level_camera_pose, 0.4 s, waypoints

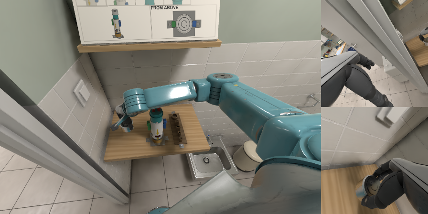R -155 442 336, -1 100 0, -65 0 76, 52, tips 15 12 125, 22 79 125, 4 78 126. L -366 96 -18, 0 100 0, 47 0 -88, 96, tips 15 12 123, 21 -106 124, 4 -106 125. Base. Head -28 45. Camera 604, 0 71 70, 100 0 0
R461611334499600500435500576052t500500500i500500500m500500500 L408524245500600500547500412096t500500500i500500500m500500500 B500500500 E500500

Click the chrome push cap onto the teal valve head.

R483577335500600500421500562037t503536491i499477495m500487497
